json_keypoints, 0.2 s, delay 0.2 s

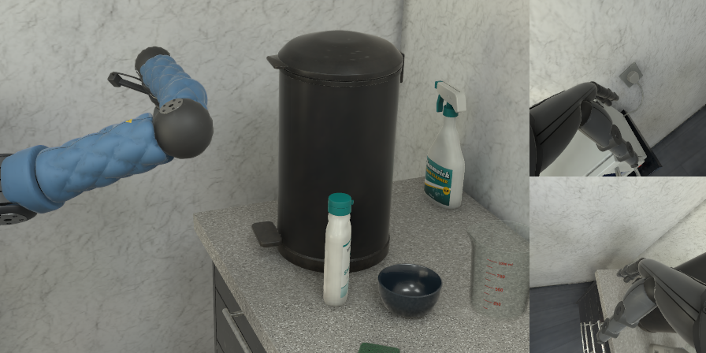R 319 -560 258, -6 8 -100, 80 -59 -9, 96, tips 17 -13 122, 29 106 123, 6 107 125, -18 107 121. L 495 -55 328, 0 0 -100, -100 0 0, 96, tips 17 13 122, 29 -106 123, 6 -107 125, -18 -107 121. Camera -1305 -377 958, 88 -21 -43, -23 -97 0
{"right": {"points": [325.9, -569.3, 377.7, 272.3, -525.4, 263.8, 365.3, -593.9, 252.8], "thumb": [16.8, -12.7, 121.9], "index": [29.1, 106.0, 123.5], "middle": [5.6, 107.0, 124.6], "ring": [-18.0, 106.8, 121.1]}, "left": {"points": [495.7, -55.5, 448.4, 437.4, -55.4, 328.5, 553.4, -55.2, 328.2], "thumb": [16.9, 12.6, 122.0], "index": [29.1, -106.0, 123.5], "middle": [5.6, -106.9, 124.6], "ring": [-18.0, -107.0, 121.0]}}

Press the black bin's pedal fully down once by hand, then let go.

{"right": {"points": [296.5, -630.8, 331.6, 254.3, -570.8, 220.3, 323.7, -662.5, 205.0]}, "left": {"points": [495.7, -55.3, 448.1, 437.5, -55.3, 328.2, 553.5, -55.1, 328.0]}}
